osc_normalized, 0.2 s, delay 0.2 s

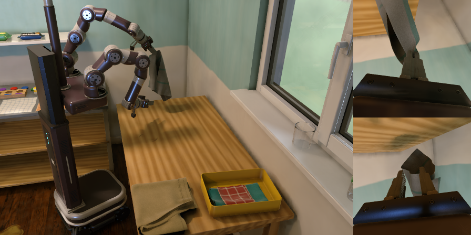R 427 -171 148, 88 33 -35, -35 94 -1, 33. L 541 -71 440, 66 2 -75, 38 86 35, 3. Base. Camera -583 -1749 1074, 54 69 -49, 79 -61 1

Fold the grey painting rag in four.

[-0.009, 0.005, 0.011, -0.012, 0.009, -0.018, 0.29, 0.011, 0.002, 0.000, -0.131, 0.013, 0.121, 0.91, 0.000, 0.000, 0.000]
